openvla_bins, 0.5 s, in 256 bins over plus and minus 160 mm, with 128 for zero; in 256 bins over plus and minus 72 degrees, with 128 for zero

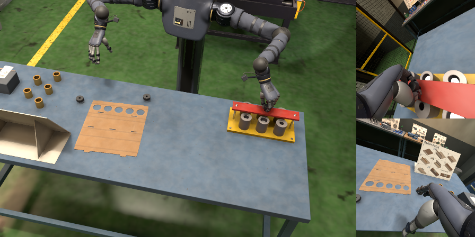R -390 -329 1920, 20 77 60, -48 61 -62, 96, tips 15 -12 123, 21 106 124, 4 106 125, -13 107 122, -28 104 102. L 435 -50 1806, 4 70 71, -44 -62 64, 4, tips 16 -34 122, 16 -60 124, 7 -45 63, -10 -43 56, -22 -41 51. Base. Camera 1371, 5 -69 -72

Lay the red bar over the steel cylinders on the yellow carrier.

128 128 128 128 128 128 255 128 128 128 128 128 128 128 128 128 128 128 128 128 128 128 126 137 138 128 128 128 0 128 128 128 128 128 128 128 128 128 128 128 128 128 128 128 128 128 128
